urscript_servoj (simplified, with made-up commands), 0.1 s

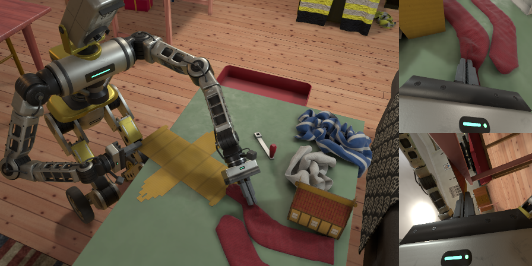R joints -1 33 -27 119 -70 52 -158, 302 -1 722, 2 100 -1, -14 -1 -99, 1. L joints 91 13 -119 45 -96 20 34, 758 116 737, 78 -22 -58, -27 -96 1, 3. Torso joints 192. Base. Camera 1144 -462 1663, -54 49 -68, 67 74 0
right: servoj([-0.0116, 0.5712, -0.4752, 2.0753, -1.2282, 0.9110, -2.7622])
right: rq_move(254)
left: servoj([1.5968, 0.2304, -2.0789, 0.7818, -1.6770, 0.3471, 0.6008])
left: rq_move(247)
set_torso([0.192])
set_base([0.000, 0.000, 0.0000])

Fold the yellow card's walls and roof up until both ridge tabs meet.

right: servoj([-0.0112, 0.5745, -0.4785, 2.0781, -1.2311, 0.9140, -2.7563])
left: servoj([1.5827, 0.2191, -2.0768, 0.7506, -1.6688, 0.3480, 0.5817])
left: rq_move(243)
set_base([0.000, 0.000, -0.0004])
